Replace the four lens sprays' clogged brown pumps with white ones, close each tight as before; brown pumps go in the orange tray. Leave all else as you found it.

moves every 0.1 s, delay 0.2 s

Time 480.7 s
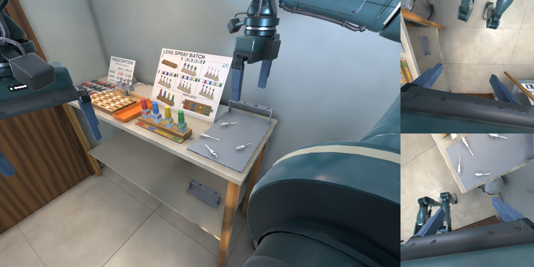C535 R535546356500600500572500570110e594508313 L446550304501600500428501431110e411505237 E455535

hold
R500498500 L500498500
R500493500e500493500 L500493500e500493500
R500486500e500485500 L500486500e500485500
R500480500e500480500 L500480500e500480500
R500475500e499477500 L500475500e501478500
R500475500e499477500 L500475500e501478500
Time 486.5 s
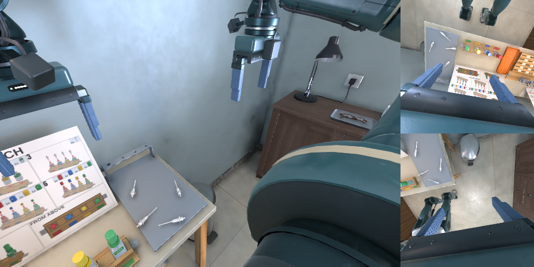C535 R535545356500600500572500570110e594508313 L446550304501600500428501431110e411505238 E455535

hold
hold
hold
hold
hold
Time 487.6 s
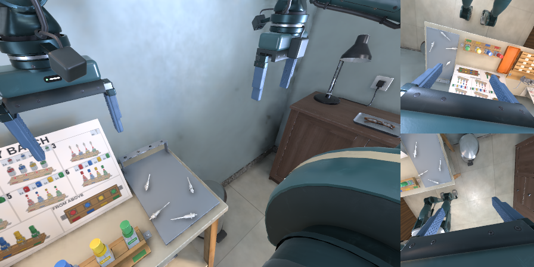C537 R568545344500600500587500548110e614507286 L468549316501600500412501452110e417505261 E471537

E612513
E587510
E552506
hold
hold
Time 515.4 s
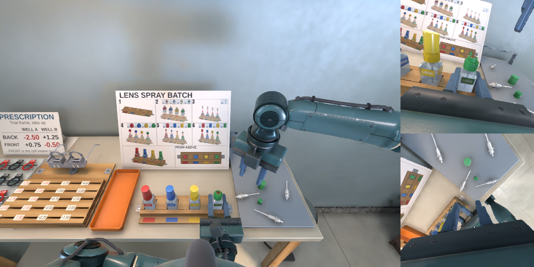C540 R528603321500600500569500428038e600548298 L517629323498508600600500502031e444608272 E500540

R477524498500523500500e479511508
R489534499500521500500e489518502
R496537499500518500500e496521498
R500532500500514500500e499517497
R500522500500508501500e499510498
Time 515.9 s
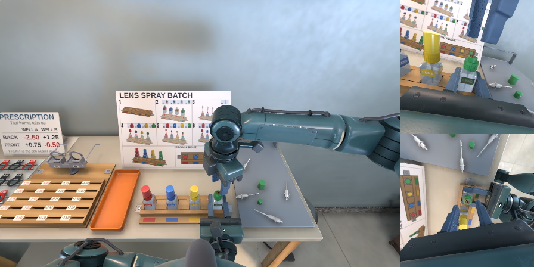C540 R515617320500600500532500405038e589556302 L517629323498508600600500502031e444608272 E500540

R500513500500503500478
R500505500501500500500
hold
hold
hold
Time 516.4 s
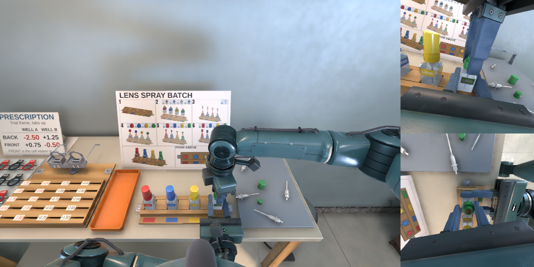C540 R515623320500600500525500403025e589559301 L517629323498508600600500502031e444608272 E500540

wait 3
R500500501500477500500
R500500501500455501500
R500499501500447501500
R500499501500446501500e500491502
R500499501500446501500
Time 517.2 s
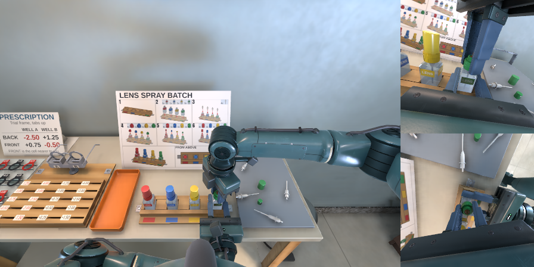C540 R515623320500600500564500423024e589558302 L517629323498508600600500502031e444608272 E500540

R500499501500446501500
R500499501500446501500e499492502
R500499501500445501500
R499499501500446501500
R499499501500447501500e500494501
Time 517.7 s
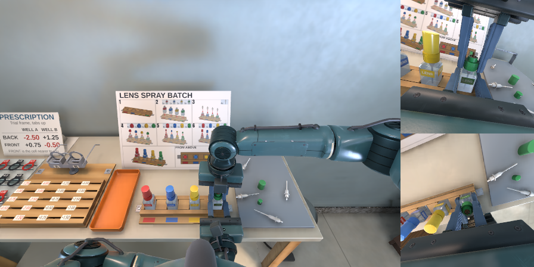C540 R515623320500600500597500525024e588554303 L517629323498508600600500502031e444608272 E500540

R499499501500446502500
R499499501499446502500e500493501
R499499501499446501500
R499499501500445501500
R499499501500445502500e499494501
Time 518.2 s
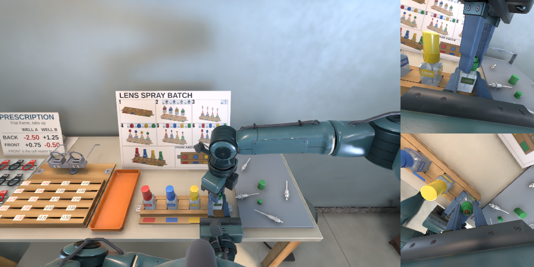C540 R515623320501600500530500595024e587551303 L517629323498509600600500502031e444608272 E500540

R499499500500446502500
R499499500500446501500
R499499500499447501500e499495501
R499499501499446501500
R499499501500446501500
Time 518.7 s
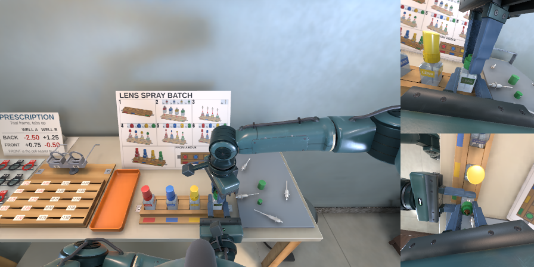C540 R515623320500600501434500575024e587548304 L517629323498509600600500502031e444608272 E500540

R499499501500447501500e498495501
R499499500500449501500
R499499500500457501500
R500499500500469501510
R500499501499484501509
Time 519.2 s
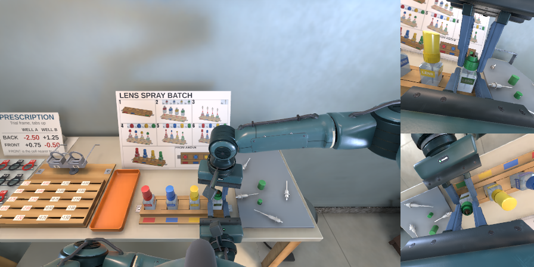C540 R515623320500600501400500497024e587546304 L517630323498508600600500502031e444608272 E500540

R500500501499495500500
hold
R500500499500504500500
R500500499500523500500e501497500
R500500500500543499500
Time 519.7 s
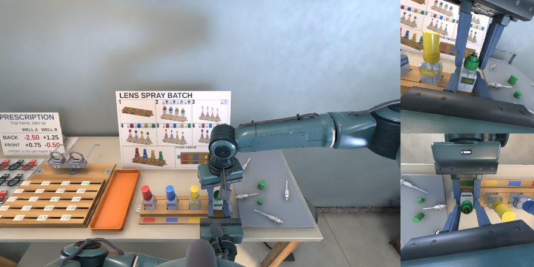C540 R515623320500600500402500478033e587546304 L517630323498508600600500502031e444608271 E500540

R500500500500551499500
R500500500500553499500
R500500500500553499500
R500500500500554499500e502503499
R500500500500554500500
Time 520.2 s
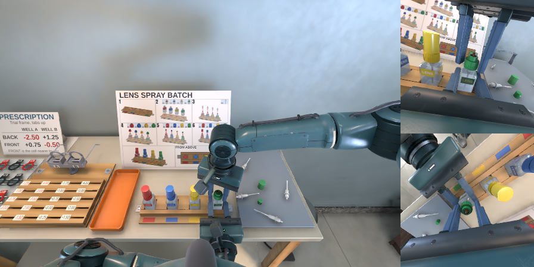C540 R515623320500600500424500564033e587548304 L517629323498508600600500502031e444608272 E500540

R500500500500553500500
R500501500499553499500e499504500
R500500500499553499500
R500499500500553499500
R501500500500554499500
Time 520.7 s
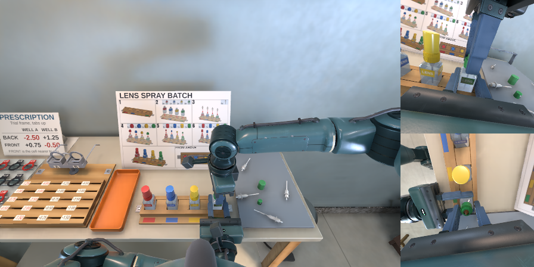C540 R515623320500600500515500599033e588550303 L517629323498508600600500502031e444608272 E500540

R500501500500554499500e502503499
R500501500500553499500
R500499500500553499500
R500500500500553499500
R500500500500552500500e501503499
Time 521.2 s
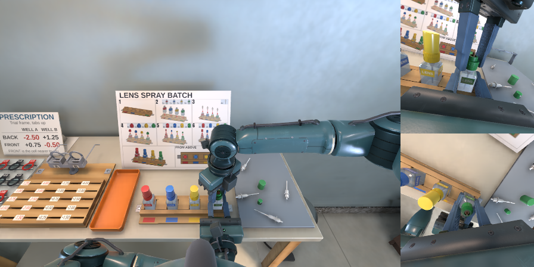C540 R515623320500600500588500547033e588553303 L517629323498508600600500502031e444608272 E500540

R500500500500553500500
R500500500500553499500
R500500500500554499500
R500500500500553499500
R501500500500551499500e501503499
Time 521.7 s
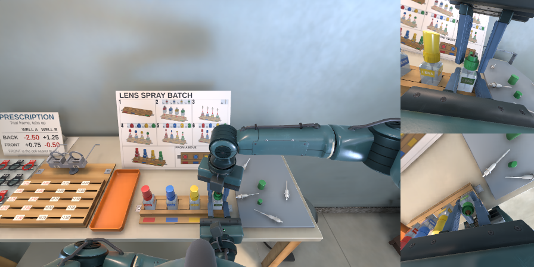C540 R515623320500600500586500450033e588556302 L517629323498508600600500502031e444608272 E500540

R500501500500542500500
R500500500500530500500
R500500500500516500500
R500500500500505500500
hold
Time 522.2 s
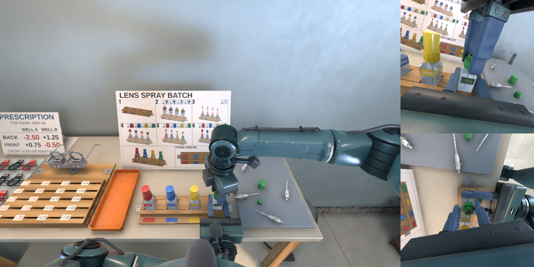C540 R515623320500600500527500404033e589558301 L517629323498508600600500502031e444608272 E500540

R500500500500500500483
hold
hold
hold
hold
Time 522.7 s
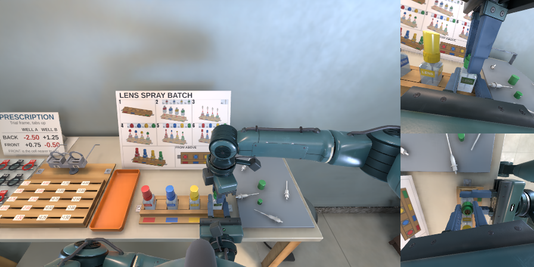C540 R515623320500600500525500403024e589559301 L517629323498508600600500502031e444608272 E500540

hold
R500500501500477500500
R500500501500454501500
R500500501500447501500e500491502
R499500501501446501500
R499500501500446501500
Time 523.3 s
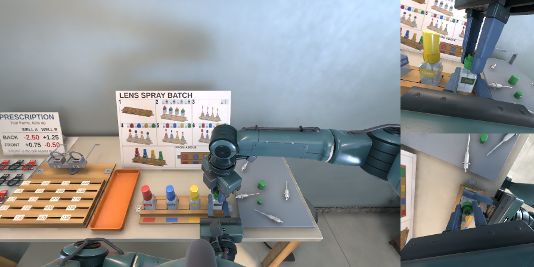C540 R515623320500600500571500430024e589557302 L517629323498508600600500502031e444608272 E500540

R499500501500446501500e499493502
R500500501500446502500
R500500500500446502500
R499500500500446501500e500494501
R499500501500447501500
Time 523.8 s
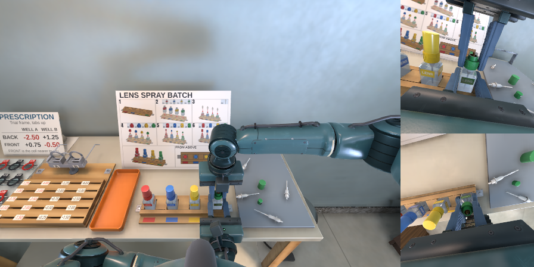C540 R515622320500600500597500525024e588553303 L517629323498508600600501502031e444608272 E500540

R499500501500447501500e500494501
R500500501500446502500
R500499501500447501500e500493501
R500499501500447501500
R499499501500447501500
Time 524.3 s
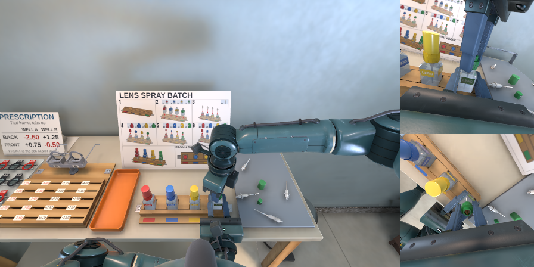C540 R515622320500600500529500596024e588550303 L517629323498508600600500502031e444608272 E500540

R499499501500447501500e499494501
R500499501500446501500
R500499501500446501500
R500499501500447501500e498495501
R499499501500447501500
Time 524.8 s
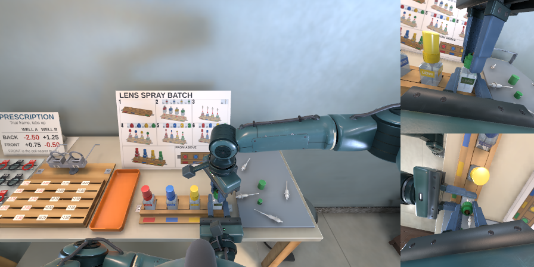C540 R515622320500600500434500575024e587548304 L517629323498509600600500502031e444608272 E500540

R499500501500447501500
R499500501500449501500e498496501
R500499501500458501500
R499500501500470501510
R499500501500484501509
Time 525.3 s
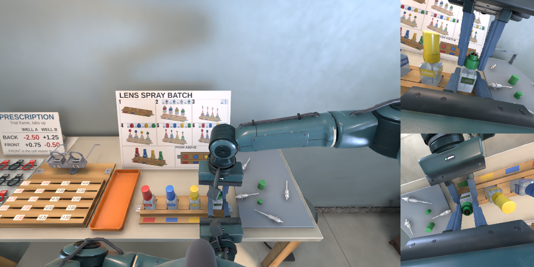C540 R515622320500600500401500490024e587545304 L517629323498509600600500502031e444608272 E500540

hold
hold
R500500500500504500500
R500500500500522499500
R501500500500542499500e500500500
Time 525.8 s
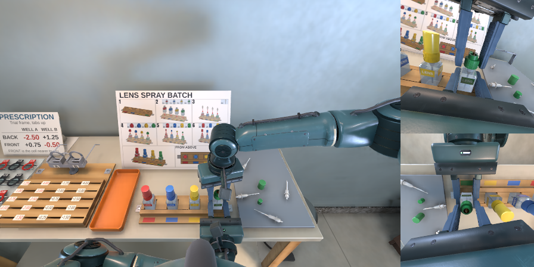C540 R515622320500600500402500478033e587546304 L517629323498508600600500502031e444608272 E500540

R500500500500551499500
R500500500500553499500
R500500500500553500500
R500500500500552500500e502504499
R500500499499553499500
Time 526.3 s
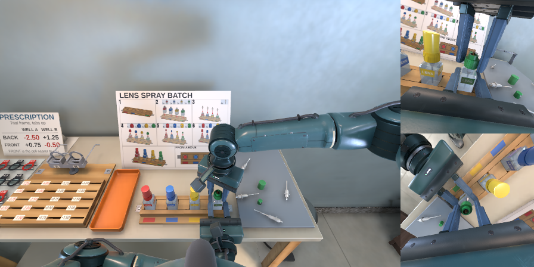C540 R515622320500600500430499572033e587548304 L517629323498508600600500502031e444608271 E500540

R500500500499553499500
R500500500500553499500e499502500
R500500500500553499500
R500500500500552499500
R501500500500553499500
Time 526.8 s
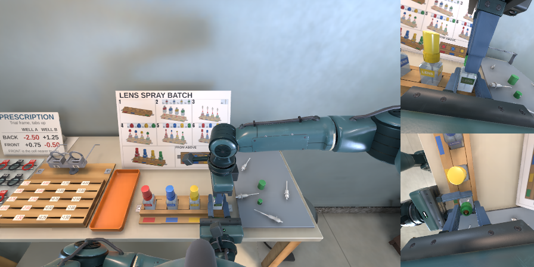C540 R515622320500600500514500599033e587549304 L517629323498508600600500502031e444608272 E500540

R500500500500553499500e502503499
R500500500500553499500
R500500500500553499500
R500500500500553500500
R500500500500553500500e501504499
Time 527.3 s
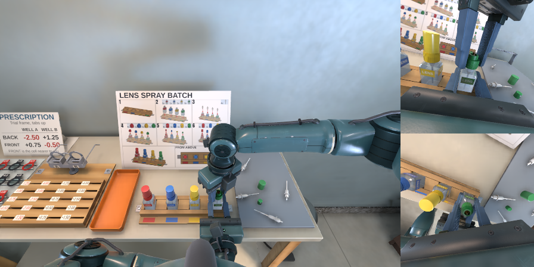C540 R515622320500600500595500532033e588552303 L517629323498508600600500502031e444608272 E500540

R500501500500553499500
R500500500500553499500
R500500500500551499500
R500500500500542500500
R500500500500530500500e502501499
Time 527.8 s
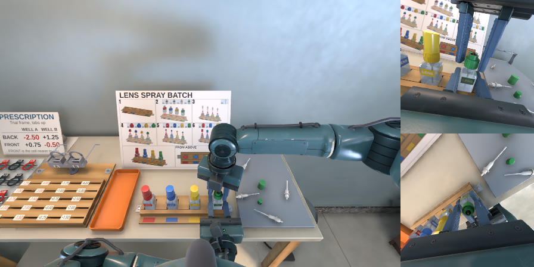C540 R515622320500600500579500439033e588556302 L517629323498508600600500502031e444608272 E500540

R501500500500516500500
R500500500
hold
R500500500500499500483
R500500500
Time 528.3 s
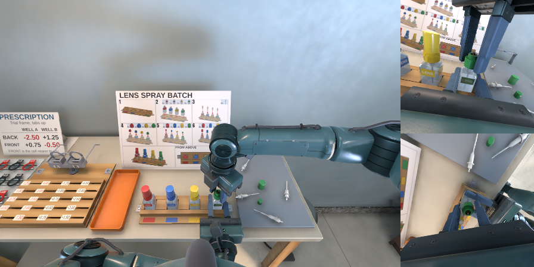C540 R515622320500600500565500424032e589556302 L517629323498508600600500502031e444608272 E500540

hold
hold
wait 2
R499500501500479500500
R499500501500459501500
R499500500500452501500e499492502
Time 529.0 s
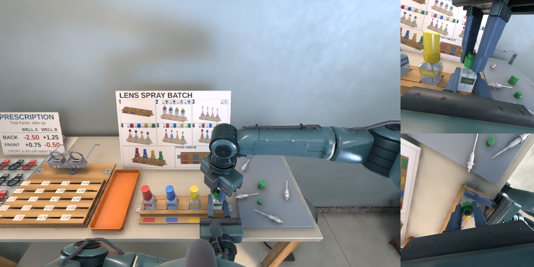C540 R515622320500600500568500427024e589556302 L517629323498508600600500502031e444608272 E500540

R500500500501450501500
R499500500500451501500
R500500500500451501500
R500500500500451501500e500494501
R500500500500451501500
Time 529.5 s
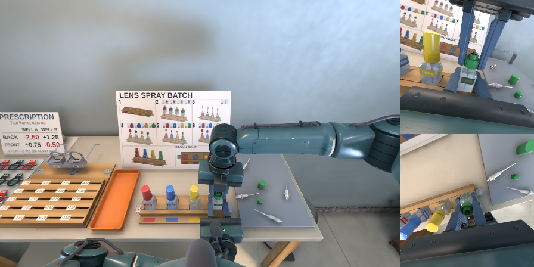C540 R515622320500600500598500520024e588553303 L517629323498508600600500502031e444608272 E500540

R500500501500451501500
R500500501500451501500e499494501
R500500501500451501500
R500500500500451501500
R500500500500451501500
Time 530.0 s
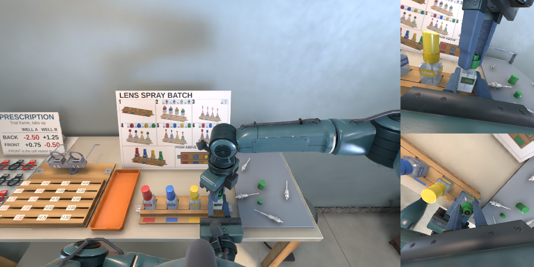C540 R515622320500600500550500586024e588550303 L517630323498508600600500502031e444608272 E500540

R500500501500451501500e499495501
R500500501500451500500
R500500501500451500500
R500500501500451501500e499494501
R500499501500451501500
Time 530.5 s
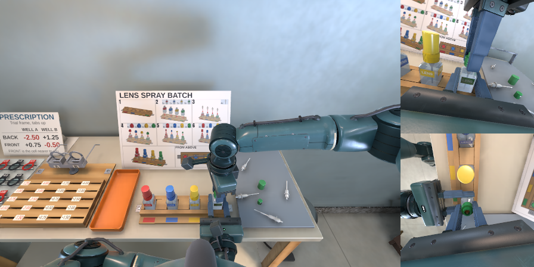C540 R515622320500600500451500587024e587548304 L517629323498508600600500502031e444608272 E500540

R500499501501449501500
R500498501501447501500
R500497501500447501500e498493501
R499497501500451501500
R499498501501469501500
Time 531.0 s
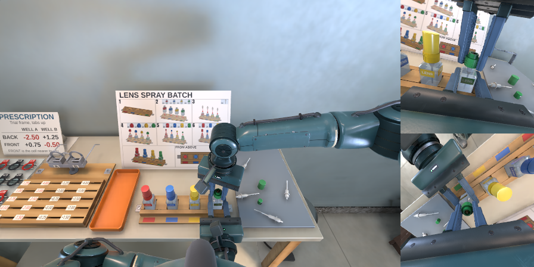C540 R515621320500600500400500508024e587545304 L517629323498508600600500502031e444608272 E500540

R500499501501489500500
hold
R499500501
R499499501
R499495501500503500500
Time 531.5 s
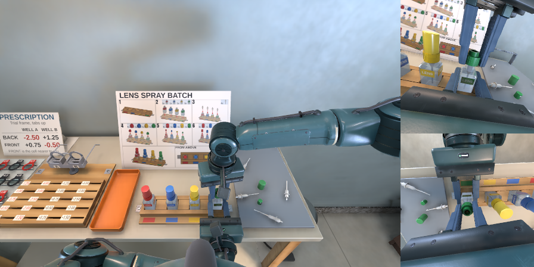C540 R515621320500600500402500480024e587545304 L517629323498508600600500502031e444608272 E500540

R499489501500508500500
R500482500500519500500
R501476500500530500500
R502471501500539500500e504484498
R505469504500546499500e507483497
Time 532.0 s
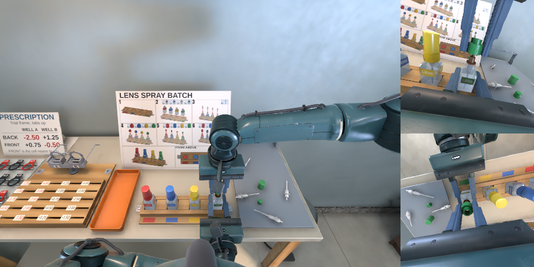C540 R515613320500600500400500508024e588542304 L517629323498508600600500502031e444608271 E500540

R512476509499549499500e511487495
R519486513499551499500e513493494
R526495518499551499500e517497492
R529499522500551500500e518499491
R529503522500551500500e517500491
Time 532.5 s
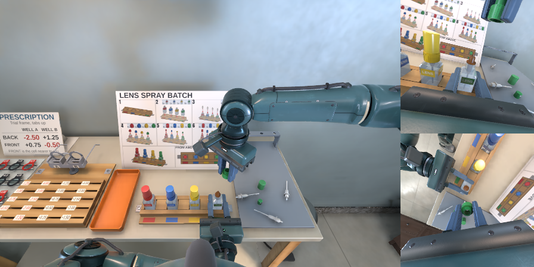C540 R525603327500600500456500590024e595536301 L517630323498508600600500502031e444608271 E500540

R528506521500551499500e513503493
R524511518500551499500e509504495
R519517514500551499500
R514522511500552499500
R511526508500552499500
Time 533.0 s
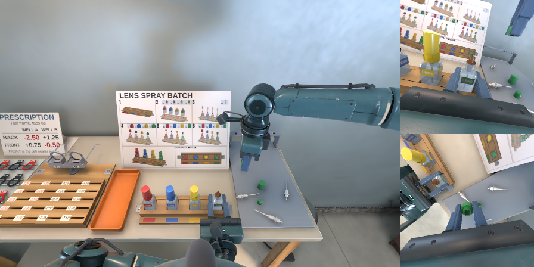C540 R539609337500600500551500586024e601538297 L517629323498508600600500502031e444608272 E500540

R507531504500551500500e499512501
R503536502500550500500
R501537501500544500500
R501538500500535499500
R500534500500520500500
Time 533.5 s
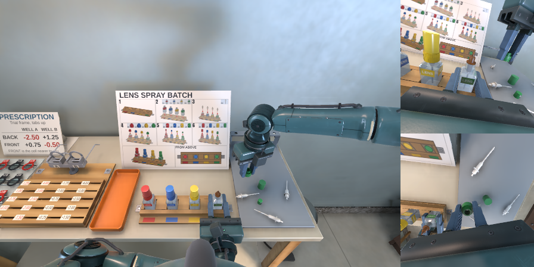C540 R541627339500600500599500513024e601546298 L517629323498508600600500502031e444608272 E500540

R499528500
R500519500
R500512499
R500506500
hold
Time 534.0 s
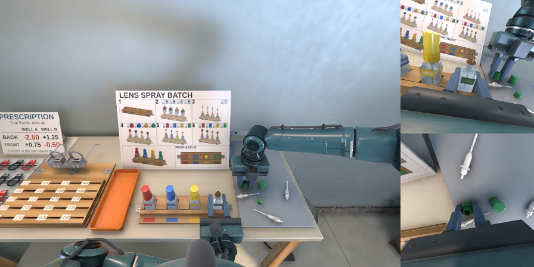C540 R541639339500600500600500502024e598553298 L517629323498508600600500502031e444608272 E500540

hold
R500500500
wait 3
R500500500500500500511 L500500500500500500511
hold
hold
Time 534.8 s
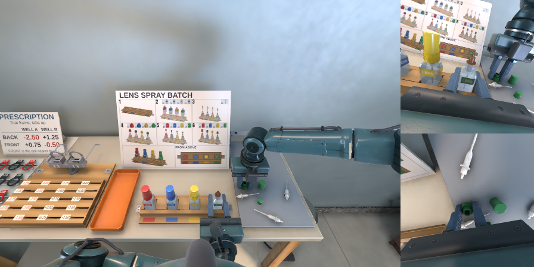C540 R541639339500600500600500502028e598554298 L517629323498508600600500502035e444608272 E500540

hold
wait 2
R500498500 L500499500
R500491500 L500494499
R500485500500495499500 L500487498
R498482498500482499500 L500479496
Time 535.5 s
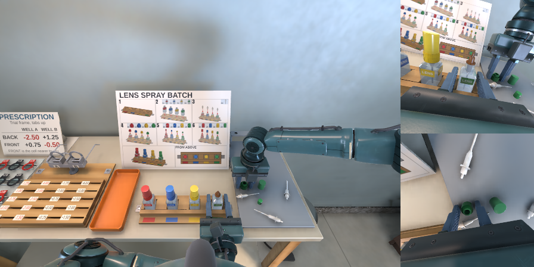C540 R541637339500600501600500502035e599553298 L517628323498508600600500502042e444608272 E500540

R497483496500468498500 L500476496
R496486494500459497500e497489503 L500481497
R495490493499454497495e495489504 L500488499500500500460
R495493491498451496500e496491503 L500495500500500500460
R494495490498451496500e494491504 L500499500500500500460
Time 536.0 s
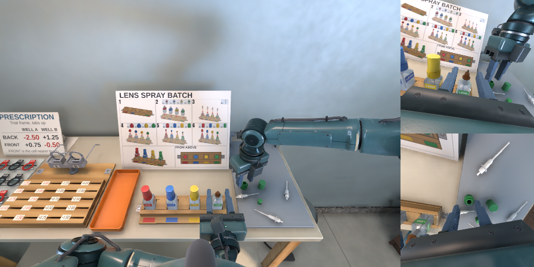C540 R539629337504600501580496559035e598547299 L517618321498508600600500502041e443607273 E500540

R493496489497451496500
R492497489497453496500
R492498489497457496500
R493499489497463497500
R495500492497474498500e494495503
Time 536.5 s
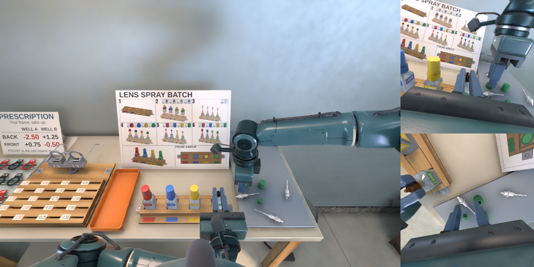C540 R536627331512599503502496600030e594544301 L517617321498508600600500502010e443607274 E500540

R497500496498485498500
hold
hold
hold
hold
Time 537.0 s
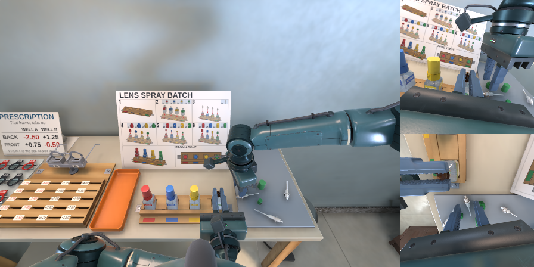C540 R534627328514599504476500597030e592543302 L517618321498508600600500502009e443607274 E500540

hold
R506500496
R511500492500498500500
R516500489499488501500
R518500488498477502500
R518500487497466503500
R517500488496458504500e522495486
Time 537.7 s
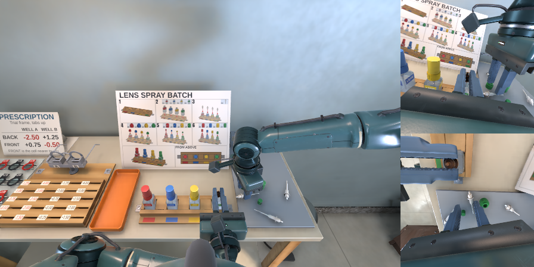C540 R541627324512599504459501591030e600542298 L517618321498508600600500502009e443607274 E500540

R516500489497455503500e521492485
R515500489498454503500e521494484
R516501488499453503500e522495482
R516500489500453504500e522495480
R516500489501454503500e520497480
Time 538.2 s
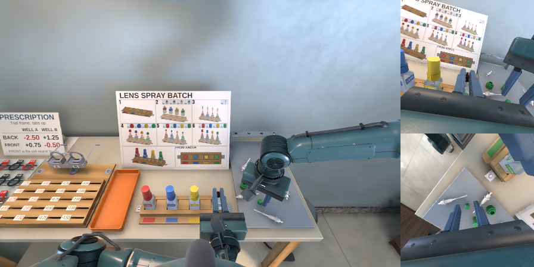C540 R549627318503600505407501537030e612539289 L517618321498508600600500502009e443607274 E500540

R516500488502453503500e519497479
R515500489503453503500
R515500489503454502500
R515500489504458502500
R512500492504464502500
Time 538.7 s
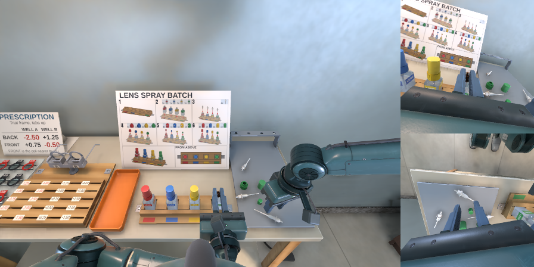C540 R558627312493600507413498451030e623538277 L517618321498508600600500502009e443607274 E500540

R509500494503475501500
R501500496502485501500e498485501
R500501498501491501500e487465514
R502500500e489471511
Re495489504
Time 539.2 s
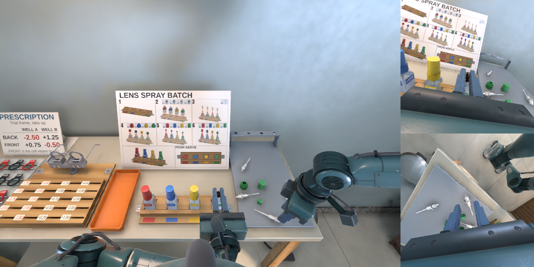C540 R562627308488599507448500415030e624530274 L517618321498508600600500502009e443607274 E500540

hold
R500500500
hold
hold
R501505500
R502511500500499500500e501510501
